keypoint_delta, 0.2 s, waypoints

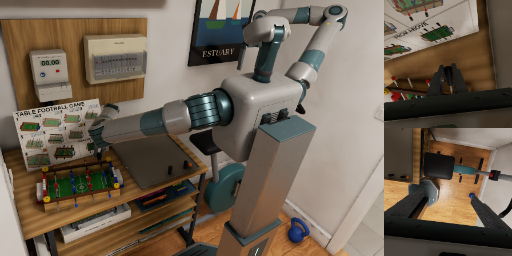R 387 528 1529, 0 100 0, 82 0 57, 128. L -370 1015 1228, -23 95 -22, 87 30 39, 20. Base. Camera 1903, 7 53 84, 99 -14 0

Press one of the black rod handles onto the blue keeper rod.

R500500499500499500500499500 L500500502480494494516506510 B500500500
